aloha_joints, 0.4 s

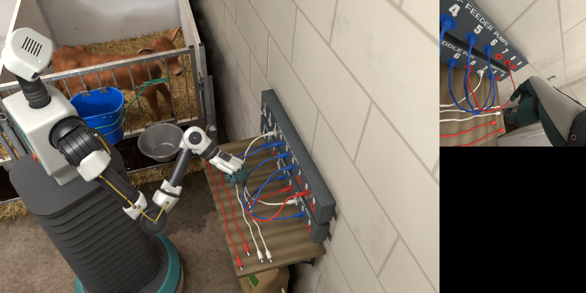R joints 11 32 120 -21 -109 44, 384 -479 229, -5 -35 -93, 52 -81 28, 11, tips 15 28 124, 15 65 125, 6 44 74, -10 40 66, -22 39 59. Torso joints 427. Base. Camera -161 -1123 1350, 40 54 -74, 76 -64 -5
[0.188, 0.551, 2.092, -0.361, -1.896, 0.767, 0.12, 0.015, 0.028, 0.124, 0.015, 0.065, 0.125, 0.006, 0.044, 0.074, -0.010, 0.040, 0.066, -0.022, 0.039, 0.059, 0.427, 0.000, 0.000, 0.000]

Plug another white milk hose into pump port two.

[0.004, 0.807, 2.066, -0.191, -1.903, 0.736, 0.11, 0.015, 0.028, 0.124, 0.015, 0.065, 0.125, 0.006, 0.044, 0.075, -0.010, 0.041, 0.065, -0.021, 0.039, 0.059, 0.427, 0.000, 0.000, 0.000]
